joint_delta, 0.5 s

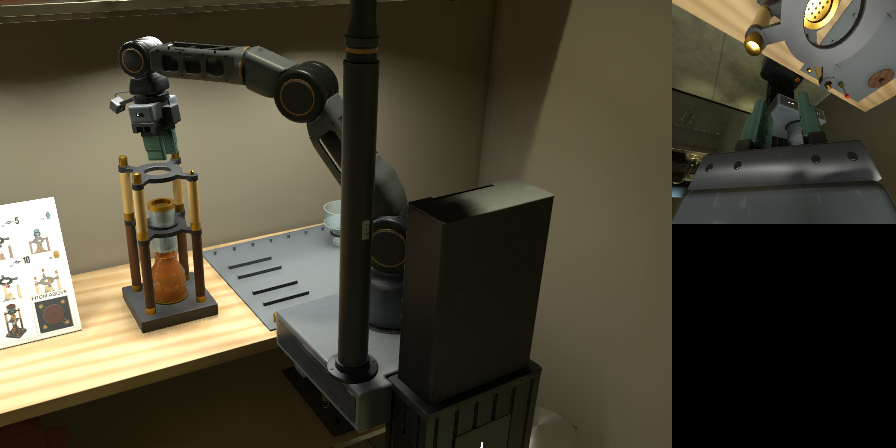R joints -40 28 62 0 98 0, 435 315 410, -11 -8 -99, 64 -77 -1, 33. Torso joints 588. Base. Camera -929 735 880, 78 -47 -41, -51 -86 2

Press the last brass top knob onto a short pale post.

R548341839499320504500 B500500500
